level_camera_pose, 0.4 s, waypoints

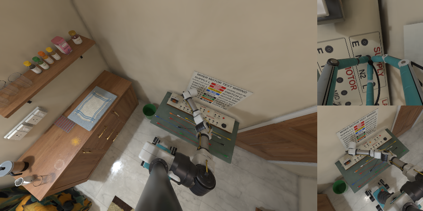R 353 1159 595, 9 98 18, 92 -16 37, 8, tips 0 -10 200, 9 5 200, -9 5 200. Base. Camera 1992, 0 91 42, 100 0 0
R588790399509598518592484537008t500500500i500500500m500500500 B500500500

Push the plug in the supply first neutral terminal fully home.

R588792398509598518592484537027t500524490i470484485m528483485
